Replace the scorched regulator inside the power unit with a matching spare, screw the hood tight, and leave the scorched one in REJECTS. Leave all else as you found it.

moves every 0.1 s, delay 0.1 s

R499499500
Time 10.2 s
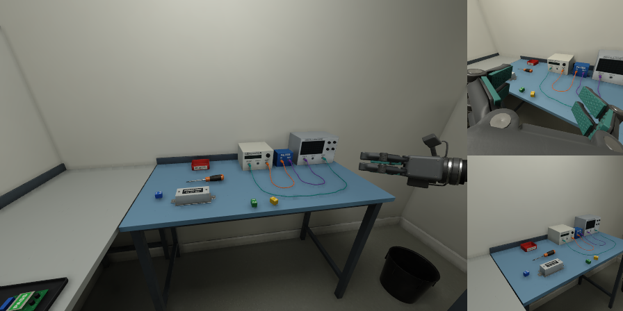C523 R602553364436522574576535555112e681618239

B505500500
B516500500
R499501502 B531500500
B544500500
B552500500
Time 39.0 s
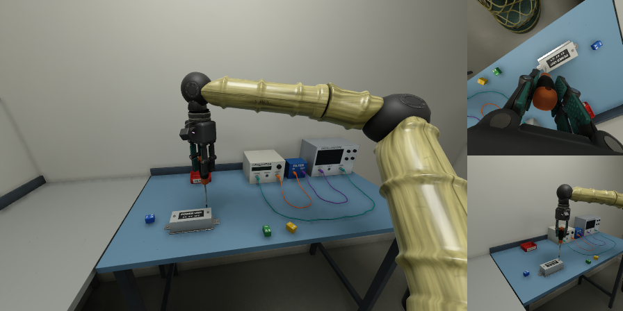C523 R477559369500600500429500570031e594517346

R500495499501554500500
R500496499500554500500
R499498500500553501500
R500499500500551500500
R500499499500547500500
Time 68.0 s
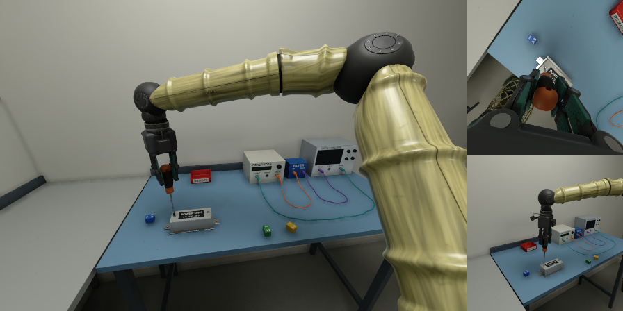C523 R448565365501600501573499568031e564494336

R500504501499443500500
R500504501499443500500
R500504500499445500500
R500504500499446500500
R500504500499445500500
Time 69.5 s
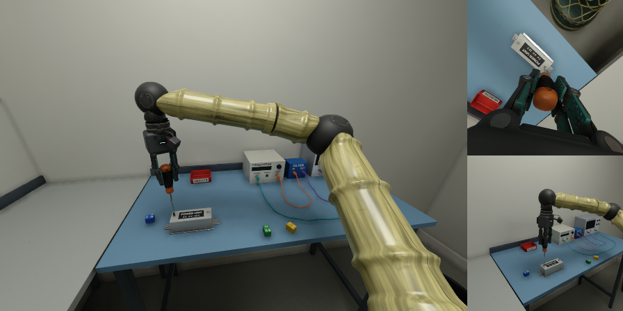C523 R448565365499600500424500435031e566532360

R500496500500477499500
R500492500500504500500
R500491499500531500500e500487495
R500494498500547500500e500483493
R499495499500552500500
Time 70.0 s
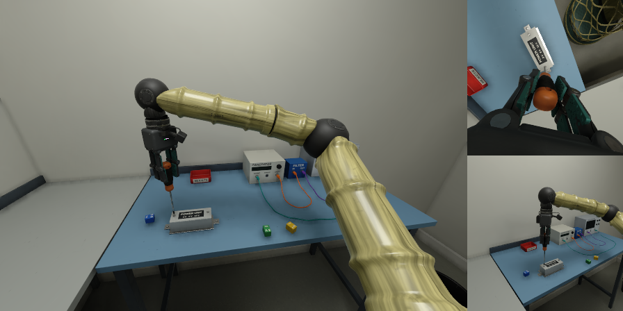C523 R448563365500600500437500422031e565533361

R499496499500553500500
R500495499500554500500
R500495500500554500500
R499495500500554500500
R499496499500554500500
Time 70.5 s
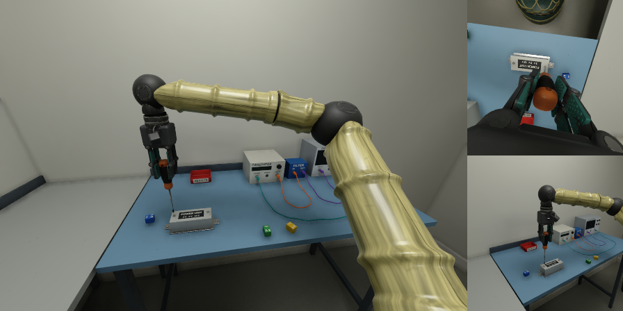C523 R448560364500600500401500512031e566521355

R500496499501554500500
R500496499501553500500
R500495498500553501500
R499495499500553501500
R500496500500555500500
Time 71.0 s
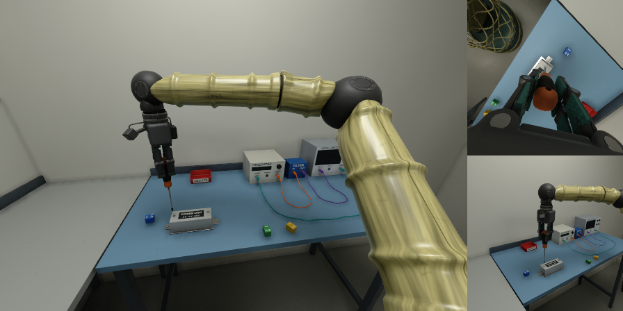C523 R447559364500600500458500591031e567507346

R500498500500556500500
R500499499500557500500
R500500499500556500500
R499499499500556500500
R499499500501556500500
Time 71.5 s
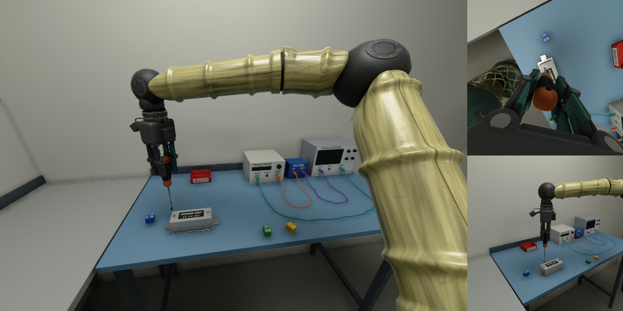C523 R447558364500600499559500581031e564493335

R500499500501556500500
R500499499500556500500
R500499500500556500500
R500499500500554500500
R500499499500538500500
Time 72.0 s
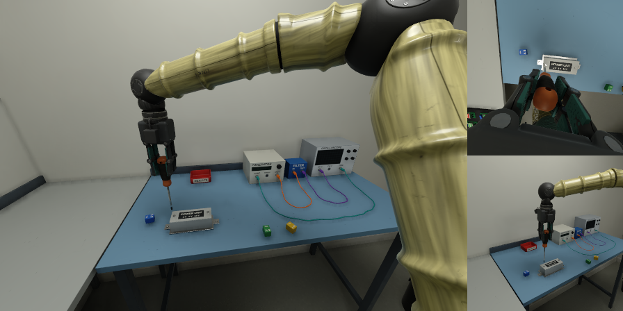C523 R447558364500600500599500487031e558480320

hold
R500500501500502500500
R500500501500500500500
hold
hold
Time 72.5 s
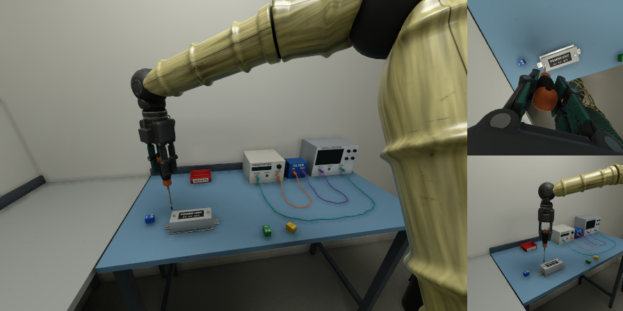C523 R447558364500600500589500454031e555476314

R501511501500502500500e502504506
R502520502500504500500e506511515
R502518502e507513517
R501510500e506510513
R500506498e505508511
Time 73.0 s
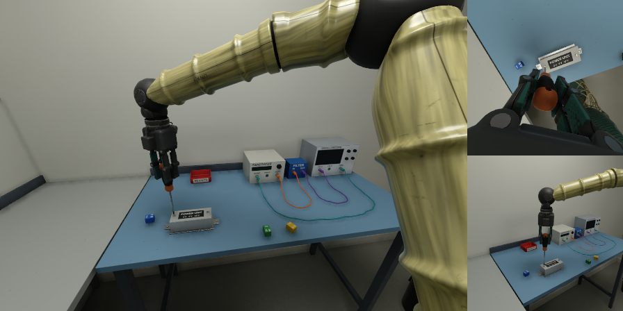C523 R448564364500600500587500451031e556479319

R499505499e504508510
Re502506507
hold
hold
R500504500
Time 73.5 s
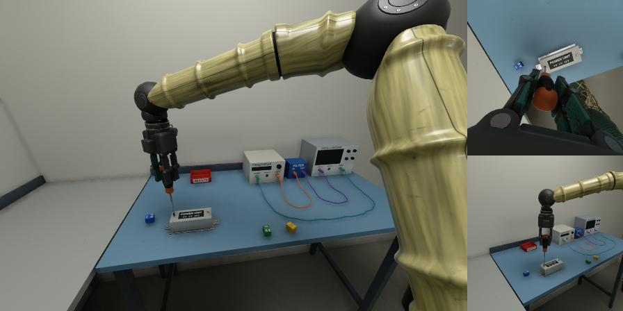C523 R448565364500600500587500451031e558482323

R500504500500496500500
R500504501500477500500
R499504501499455500500
R499504502499445500500
R500504501499444500500
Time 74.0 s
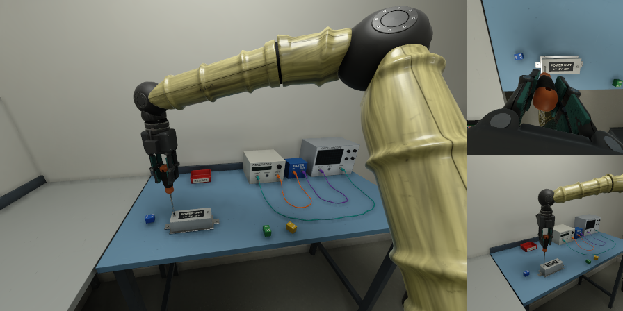C523 R448565364501600500600499495031e561486328

R500504501499444501500
R500504501499443501500
R500504501499443501500
R500504500499443501500
R499504500499444500500
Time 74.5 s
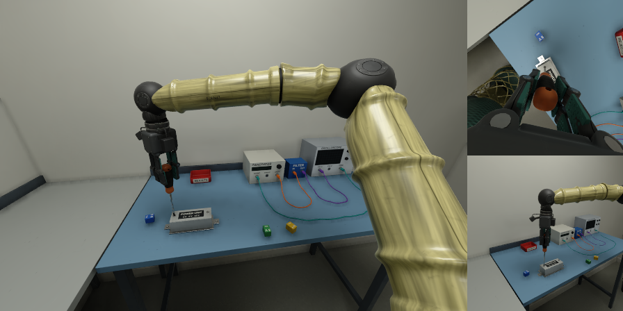C523 R448565365501600501552499585031e566501342

R499504500499446500500
R500504500499446500500
R500505500499446501500
R500505500499445500500
R500505500499445500500
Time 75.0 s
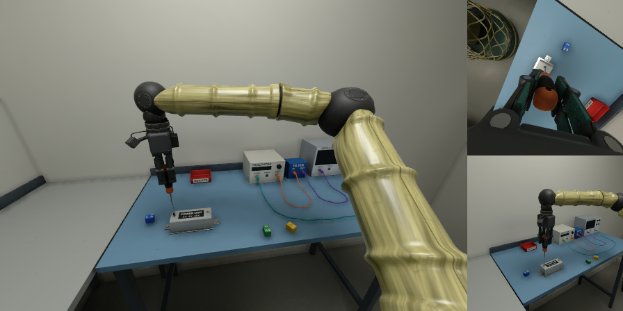C523 R448565365500600501455499589031e567514351

R500505500499445500500
R500505500499445500500
R500505501499446499500
R499505501499446499500e496526513
R500505500499445499500e496527513
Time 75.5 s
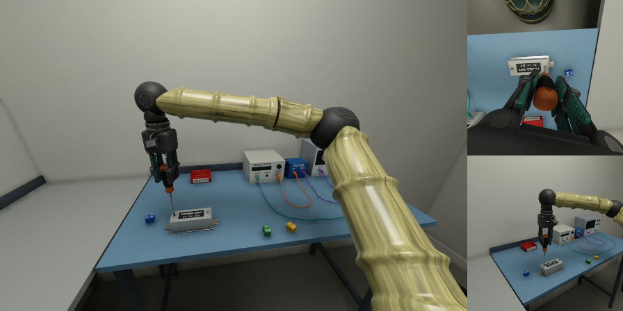C523 R448565365500600501400499508031e567525357

R500505500499446499500
R500505500499446499500
R500505500499447499500
R500503500499455499500
R500497500499473499500e499497499
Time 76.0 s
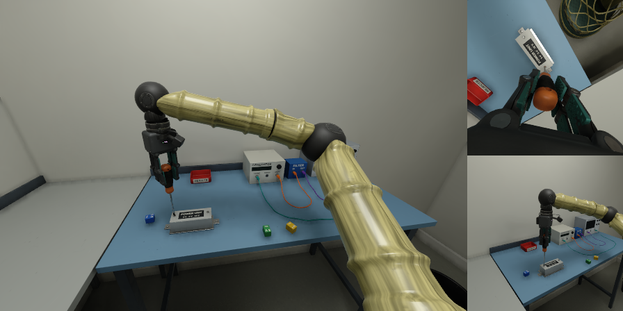C523 R448565365499600500439500421031e565537362

R500492500500498499500e502480492
R500490499501526499500e503474489
R500493498500545500500e504476489
R499496499500552501500
R500496500500553500500
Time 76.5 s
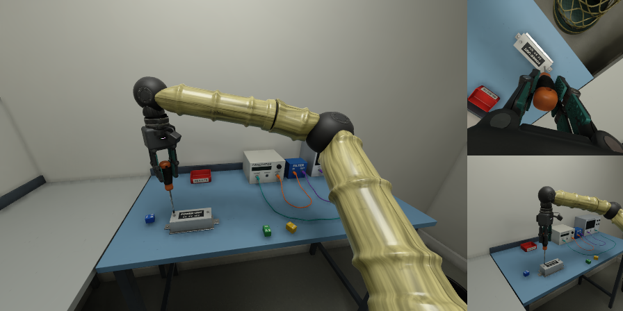C523 R448562364500600500416500445031e566529359

R500495499500553500500
R499495499500554500500
R500495499500554500500
R499495499500554501500
R499496499501553501500
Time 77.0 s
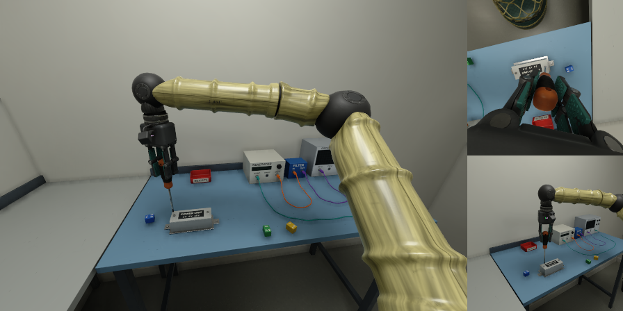C523 R448560364500600500410500543031e567516352

R500496499500553500500
R500495499500554500500
R499495499500555500500
R500497499500552500500e498482486
R500498500500547500500
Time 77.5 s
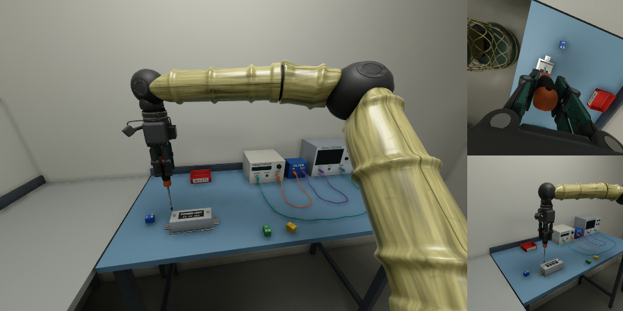C523 R447558364500600500490500600031e566502342

R500500500500546500500e497484487
R500499499501549500500
R500499499500553500500
R500499500500556500500
R500499500500556500500
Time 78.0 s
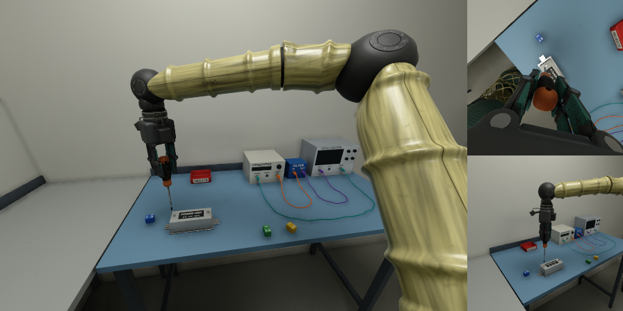C523 R447558364500600500576500565031e564492334

R499499499501556500500
R499499499501557500500
R500499499500556500500e482474467
R500499500500550500500
R500498500500530500500
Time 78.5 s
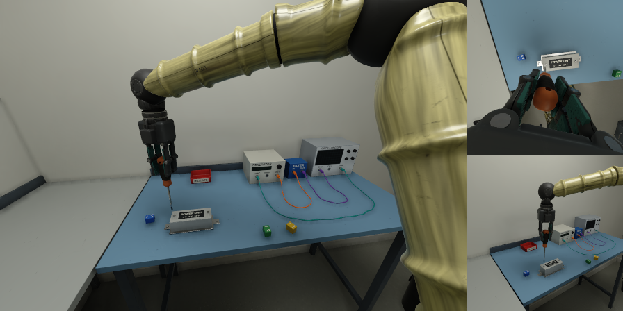C523 R447558364500600500594500466031e556478318

R500499500500510500500
hold
R500500500500500500500
hold
hold
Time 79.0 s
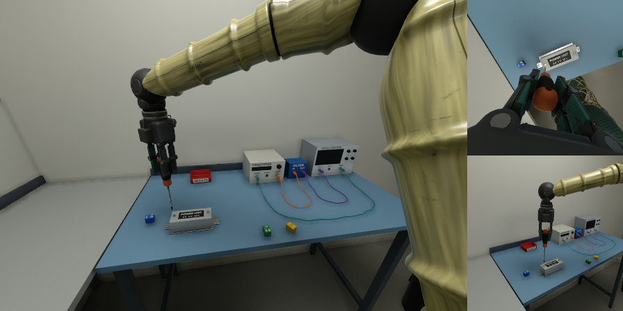C523 R447558364500600500586500450031e554475313

R501511501500502500500e504506508
R502520502500505500500e507512517
R501518502e507512517
R500511500e506510513
R500506498e506509511
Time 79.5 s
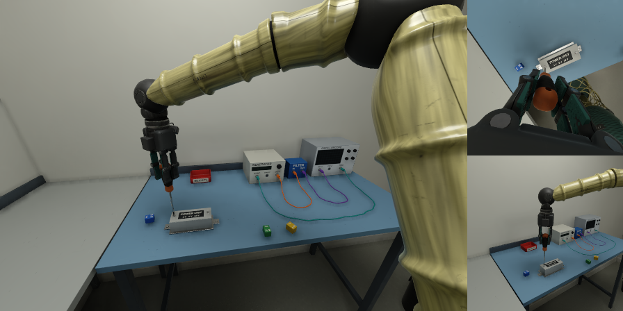C523 R448564364500600500584500446031e556478318

R500505499e505508510
Re503505507
hold
hold
R500504501500477500500
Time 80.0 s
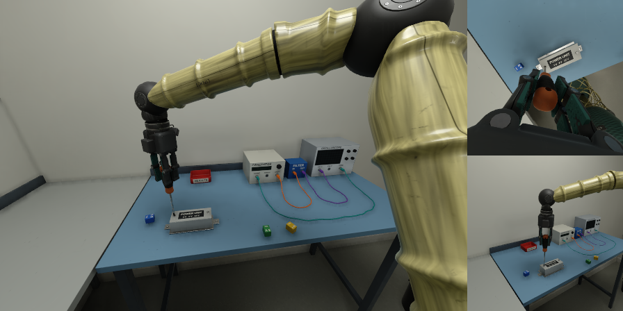C523 R448565364500600500584500446031e558481322

R500504501500453500500
R500504502499444500500
R499504502499443500500
R499504501499443501500
R500504501499443501500
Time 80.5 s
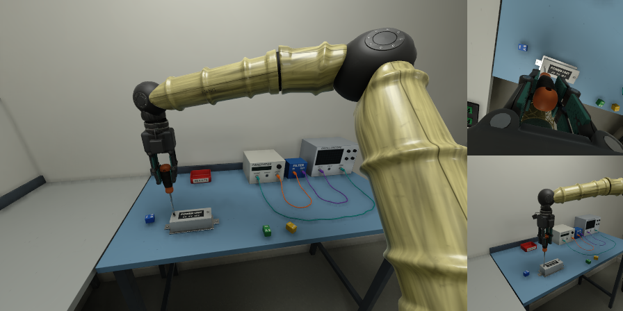C523 R448565365501600501595499530031e562491333

R500504500499443501500
R500504500499444501500
R499504500499444501500
R499504500499445500500
R500504501499446500500
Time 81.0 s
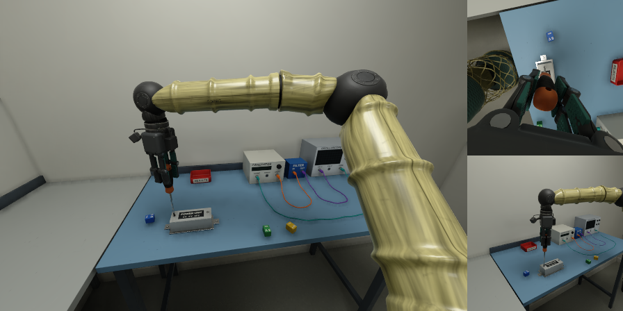C523 R448565365501600501520499598031e566506345

R500504500499445501500
R500505500499445500500
R500505500499445500500
R499505500499446500500
R500505500499446500500
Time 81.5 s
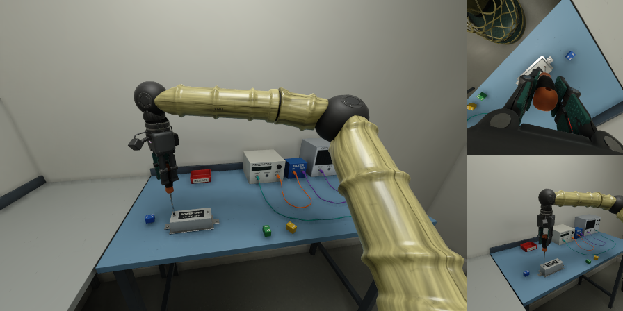C523 R448565365500600501427499568031e567518353

R500505500499446500500e498527514
R500505501499445499500e497528514
R500505501499446499500
R500505500499445499500
R500505500499446499500
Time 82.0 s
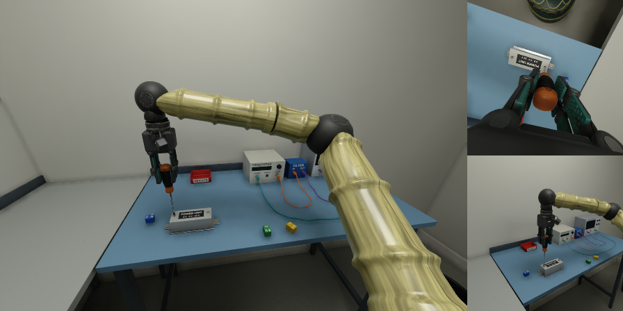C523 R448565365499600501404500474031e566530360

R500505500499448499500
R500503500499455499500
R500497500500473499500e498497499
R500492500500498499500e501480492
R500490499500525499500e502474489
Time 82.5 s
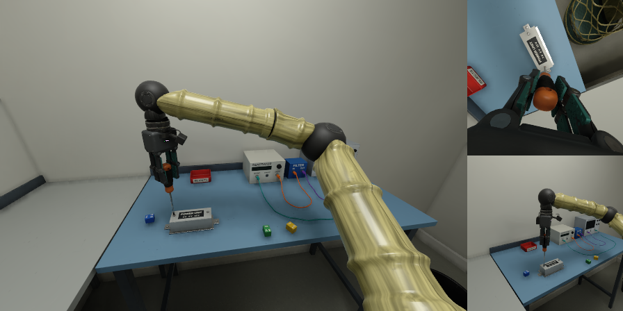C523 R448564365499600499444499417031e565537362

R499493498500545500500
R499496500500553500500
R500496500500554500500
R500495499501554500500
R499495499501553500500
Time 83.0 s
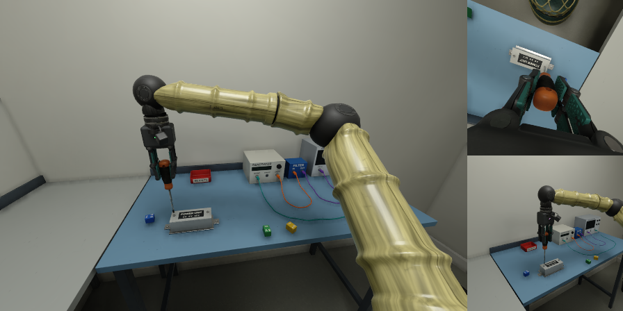C523 R448561364500600500401500490031e566523356

R499496499500553501500
R500496499500554501500
R500495499500554500500
R500495498500554500500
R499496499500555500500
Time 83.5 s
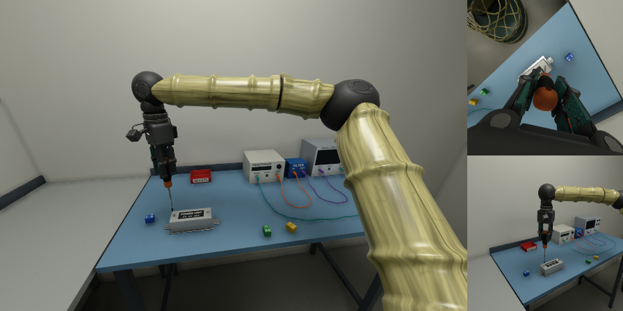C523 R447559364500600500439500579031e567510348

R500495499500556500500
R500496499500551500500e498482486
R500498499501546500500e499487489
R500500500500545500500
R499499500500549500500
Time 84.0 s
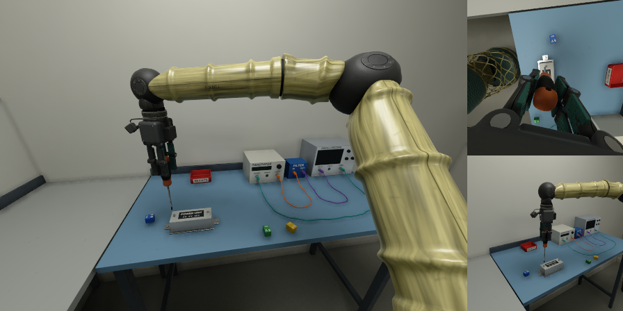C523 R447558364500600500531500595031e565499339

R499499499501554500500
R500499499501556500500
R500499500500557501500
R500499500500556501500
R500499500500556500500
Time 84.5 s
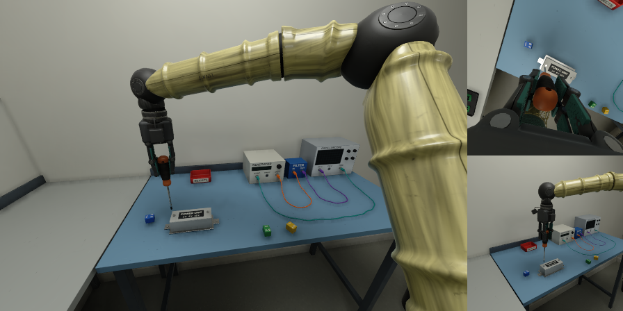C523 R447558364500600500598500522031e561486327

R500499499500556499500e480473466
R500499499500550500500
R499499499501531500500
hold
R500500501500501500500
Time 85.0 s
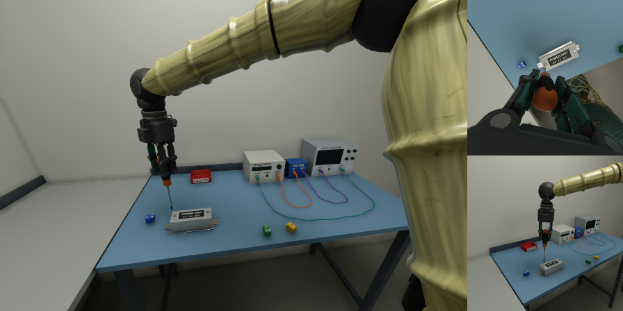C523 R447557364500600500583500444031e553474312

hold
hold
R500501500
R502511501500502500500e504507510
R503519501500503500500e508513518
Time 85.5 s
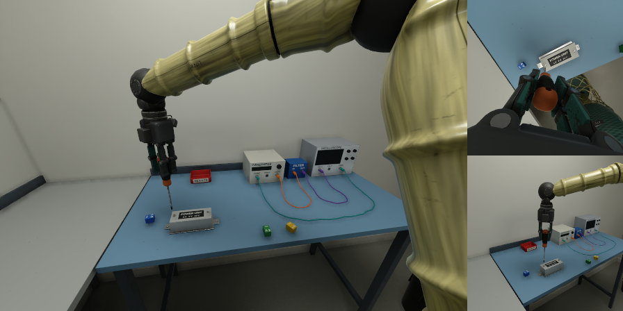C523 R447558364500600500583500444031e553474312

R502518501e508513518
R500510500e505509514
R499506499e505508512
R500504500e504508510
R500504500499501500500e503506506
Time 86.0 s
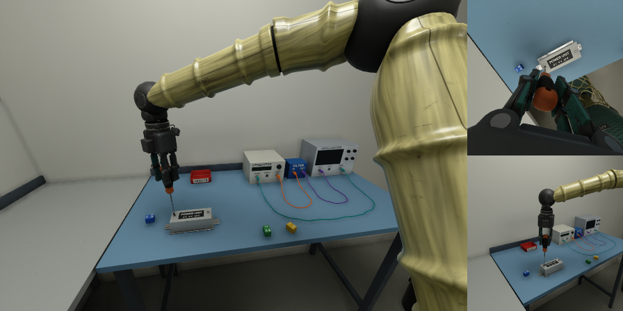C523 R448565364500600501582500442031e557480320

hold
hold
R499504500500476499500
R499504501500452499500
R500504502498444500500
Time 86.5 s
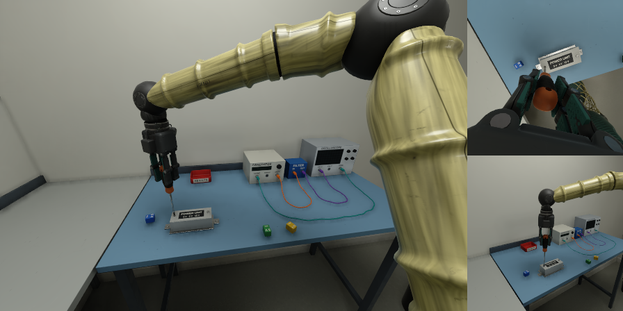C523 R448565364501600501593499463031e558482324

R500504502499443501500
R500504501499443501500
R500504500499444501500
R500504500499444501500
R500504500499443500500
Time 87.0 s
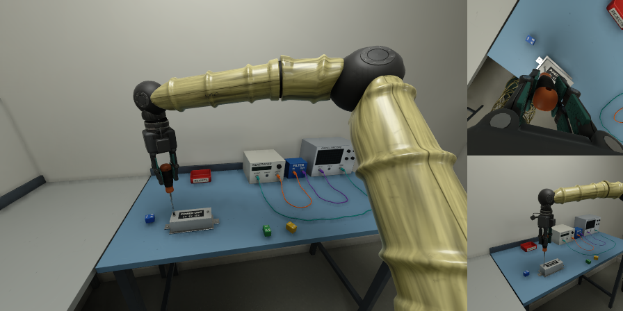C523 R448565365501600501578499563031e565497338

R499504500499443500500
R500504501499445500500
R500504501498446500500
R500505500499446500500
R500505500499446500500
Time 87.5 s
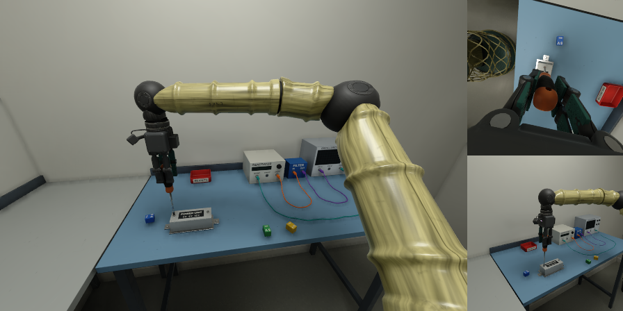C523 R448564365500600501485499599031e567511348

R500505500499445500500
R500505500499445500500
R500505500499445499500
R500505500499446499500
R500505500499447499500e497525513
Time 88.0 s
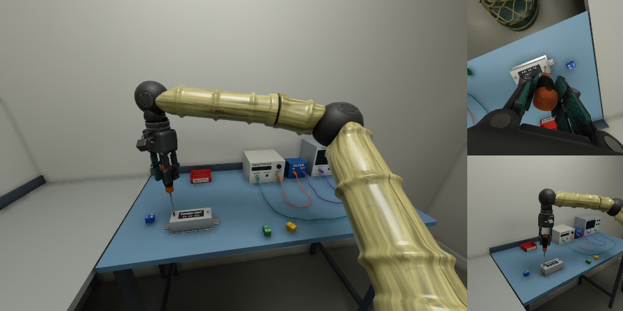C523 R448564365499600501408499538031e567522356

R500505500499445499500e496526513
R500505500499446499500e496524511
R500505500499446499500e495522510
R500505500499447499500e495521509
R500503500499454499500e496514506
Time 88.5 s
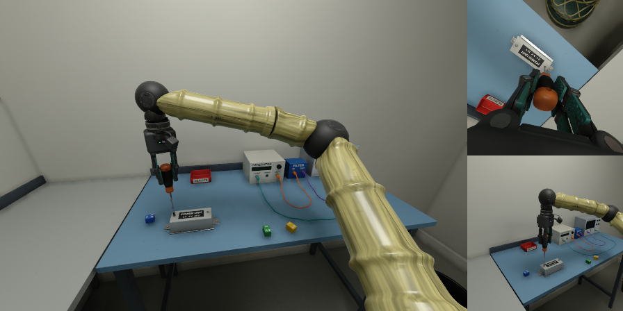C523 R448565365499600500419500442031e566534361

R500497500500475499500e499495498
R500492499500499499500e501479491
R500490498500525499500e502473488
R499493498500545500500e503475489
R499496500500553500500e503477489
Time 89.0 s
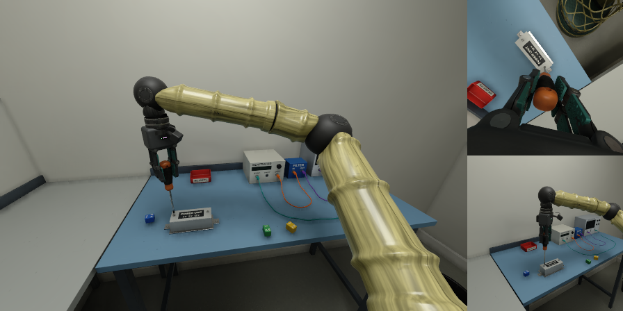C523 R448562364500600500421500438031e565530360

R500496500500553500500e503478489
R500495499500553500500
R499495499501553500500
R500496499501554500500
R500496499500554500500
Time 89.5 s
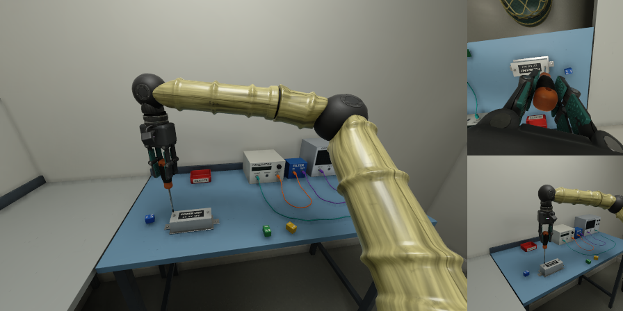C523 R447560364500600500406500534031e566518353

R499495499500554501500
R499495499500554501500
R500495499500554500500
R500495499500555500500
R499497499500552500500e498483486
